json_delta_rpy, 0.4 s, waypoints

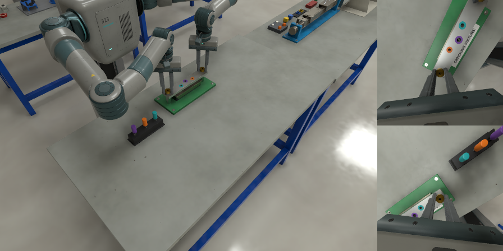R 419 -12 90, 1 0 -100, -76 -64 -1, 25. L 444 218 90, 0 0 -100, -88 -48 0, 25. Base. Camera 1040 -630 843, -41 51 -75, 78 63 0

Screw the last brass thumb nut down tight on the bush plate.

{"right": {"position": {"x": -1.8, "y": -0.5, "z": 0.2}, "rotation": {"roll": -0.2, "pitch": 0.4, "yaw": 41.5}, "grip": 0.28}, "left": {"position": {"x": -0.6, "y": 0.0, "z": 0.1}, "rotation": {"roll": 0.0, "pitch": 0.1, "yaw": 41.1}, "grip": 0.29}, "base": {"forward": 0.1, "left": 0.1, "turn_left": 0.0}}
